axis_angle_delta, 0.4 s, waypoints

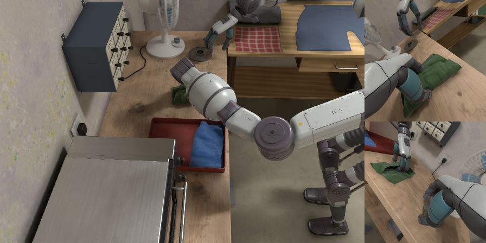R 686 -381 905, 16 6 -99, 89 42 17, 54, tips 21 21 153, 30 95 154, 6 96 154. L 783 -95 841, 0 4 -100, 9 100 4, 37, tips 23 -30 153, 29 -87 154, 6 -87 154. Base. Camera 700 984 1855, 9 -67 -74, -100 -9 -4

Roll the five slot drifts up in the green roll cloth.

right position: 0.1 0.0 0.0; rotation: 0.83 0.55 0.11 0.1; gripper: 5.4; thumb: 0.0 0.0 0.0; index: 0.0 0.0 0.0; middle: 0.0 0.0 0.0
left position: 0.1 -0.2 -0.6; rotation: -0.01 0.04 -1.00 12.6; gripper: 2.2; thumb: 0.0 -1.1 -0.2; index: 0.0 0.8 -0.1; middle: 0.0 0.3 -0.1
base: 0.0 0.0 0.0
